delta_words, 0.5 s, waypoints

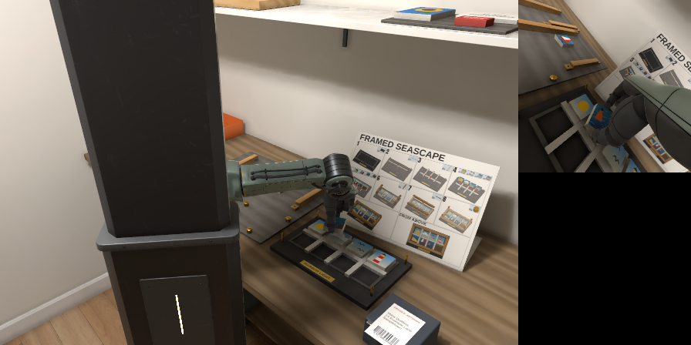R 201 694 986, 0 100 0, 38 0 93, 33, tips 20 20 149, 19 90 150, 8 54 76, -13 51 67. Base. Camera 782, -1 47 88, 100 3 0

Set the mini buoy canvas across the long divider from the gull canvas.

R right 8 down 7 near 90 cw 20 close 15t501511499i501490499m500499501r499501500 B500500500
